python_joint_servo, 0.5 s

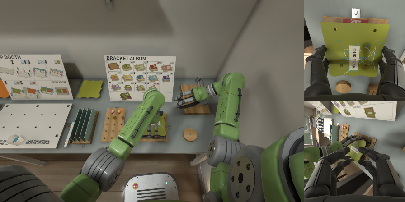R joints 26 -22 86 33 106 -143 124, 469 -183 190, 7 76 -64, 18 -64 -75, 20, tips 19 -18 147, 18 18 147, -18 18 147, -18 -18 147. L joints -35 -18 75 37 38 -116 -110, 425 -38 62, 1 2 -100, 100 -7 0, 126, tips 18 74 146, 18 -74 146, -18 -74 146, -18 73 146. Torso joints 762. Base. Head -5 57. Camera 103 -7 796, 54 -5 -84, -9 -100 0
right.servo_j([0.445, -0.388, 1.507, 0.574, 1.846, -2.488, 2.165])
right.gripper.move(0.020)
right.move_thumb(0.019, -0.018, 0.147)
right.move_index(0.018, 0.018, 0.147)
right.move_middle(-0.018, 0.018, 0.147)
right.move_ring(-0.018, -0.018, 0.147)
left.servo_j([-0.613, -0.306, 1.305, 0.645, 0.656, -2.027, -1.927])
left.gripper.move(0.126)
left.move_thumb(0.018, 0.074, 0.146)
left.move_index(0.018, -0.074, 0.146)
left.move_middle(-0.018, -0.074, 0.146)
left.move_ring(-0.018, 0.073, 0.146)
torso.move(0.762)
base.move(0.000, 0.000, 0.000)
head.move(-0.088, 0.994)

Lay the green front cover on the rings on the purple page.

right.move_index(0.018, 0.018, 0.146)
right.move_middle(-0.018, 0.019, 0.146)
left.servo_j([-0.613, -0.296, 1.285, 0.643, 0.645, -2.008, -1.937])
left.gripper.move(0.116)
left.move_thumb(0.018, 0.068, 0.148)
left.move_index(0.018, -0.057, 0.151)
left.move_middle(-0.018, -0.057, 0.151)
left.move_ring(-0.018, 0.049, 0.152)
